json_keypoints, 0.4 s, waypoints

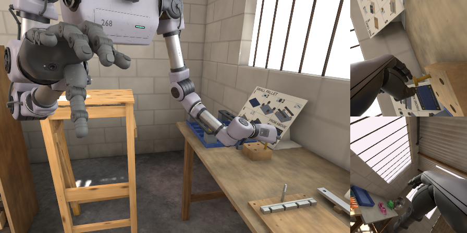R 485 -288 425, 83 -6 -56, 56 16 81, 96, tips 15 -12 123, 26 105 124, 5 106 125, -16 106 122, -40 102 103. L 400 543 106, -27 89 -36, -96 -29 0, 21, tips 15 -29 124, 22 -64 125, 5 -65 125, -11 -40 66, -27 -38 60. Base. Camera 722 -386 482, -68 67 -31, 69 72 3
{"right": {"points": [385.7, -281.5, 492.4, 452.4, -297.6, 378.2, 517.4, -278.9, 472.4], "thumb": [15.0, -12.0, 123.1], "index": [25.9, 105.5, 124.4], "middle": [5.0, 106.3, 125.3], "ring": [-16.1, 106.2, 121.7], "little": [-39.7, 102.1, 103.2]}, "left": {"points": [432.7, 435.7, 149.6, 380.5, 536.8, 106.2, 419.9, 548.8, 106.3], "thumb": [15.2, -28.7, 124.3], "index": [22.0, -64.4, 125.2], "middle": [5.0, -65.3, 124.8], "ring": [-11.3, -40.1, 65.8], "little": [-27.0, -37.5, 59.5]}, "base": [0.0, 0.0, 0.000]}

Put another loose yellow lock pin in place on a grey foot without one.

{"right": {"points": [385.3, -281.9, 492.1, 451.9, -298.0, 377.8, 517.0, -279.2, 472.0], "thumb": [15.0, -11.9, 123.1], "index": [25.9, 105.4, 124.4], "middle": [5.0, 106.2, 125.3], "ring": [-16.1, 106.2, 121.8], "little": [-39.7, 102.0, 103.2]}, "left": {"points": [430.5, 435.5, 146.5, 378.1, 536.3, 102.4, 418.3, 548.4, 102.3], "thumb": [15.2, -28.6, 124.3], "index": [22.0, -65.9, 125.9], "middle": [5.0, -65.7, 124.8], "ring": [-11.5, -40.2, 65.0], "little": [-27.3, -37.6, 59.1]}, "base": [0.0, 0.1, 0.000]}
